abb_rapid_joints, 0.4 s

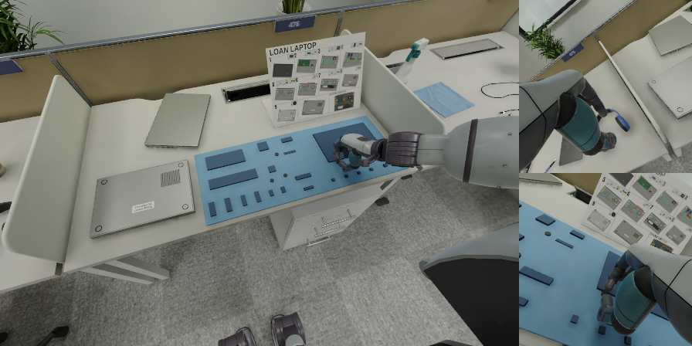R joints 65 87 -82 121 20 -31 79, 527 -429 793, 5 12 -99, 100 -4 5, 0, tips 24 44 133, 27 72 136, 9 55 84. L joints 89 114 -75 124 85 -43 15, 461 601 1065, 0 1 -100, -100 -1 0, 20, tips 21 -30 153, 22 -86 154, 9 -54 93. Torso joints 484. Base. Head -17 58. Camera 180 -20 1434, 51 -15 -85, -29 -96 0
T_ROB_R: MoveAbsJ [65.0,87.4,-82.3,121.1,20.3,-31.2,78.6], vmax, fine, tool0;
T_ROB_R: g_MoveTo 0.0;
T_ROB_R: Set_thumb [24.2,43.6,133.2];
T_ROB_R: Set_index [26.8,72.1,135.7];
T_ROB_R: Set_middle [8.9,54.9,83.8];
T_ROB_L: MoveAbsJ [88.7,114.5,-74.6,123.7,84.9,-43.1,15.2], vmax, fine, tool0;
T_ROB_L: g_MoveTo 19.8;
T_ROB_L: Set_thumb [21.4,-30.1,153.1];
T_ROB_L: Set_index [22.4,-86.3,154.4];
T_ROB_L: Set_middle [8.6,-54.3,93.0];
Set_torso [484.3];
Set_base [0.0,0.0,0.0];
Set_head [-16.6,57.8];

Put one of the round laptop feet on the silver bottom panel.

T_ROB_R: MoveAbsJ [70.9,78.7,-86.3,125.1,17.6,-43.7,83.0], vmax, fine, tool0;
T_ROB_R: Set_thumb [24.9,45.7,132.1];
T_ROB_R: Set_index [26.9,69.3,134.4];
T_ROB_R: Set_middle [8.9,54.9,84.3];
T_ROB_L: MoveAbsJ [88.6,114.4,-74.7,123.7,84.8,-43.0,15.2], vmax, fine, tool0;
T_ROB_L: g_MoveTo 19.5;
T_ROB_L: Set_thumb [21.8,-30.2,152.8];
T_ROB_L: Set_index [22.2,-86.5,154.4];
T_ROB_L: Set_middle [8.5,-54.4,93.4];
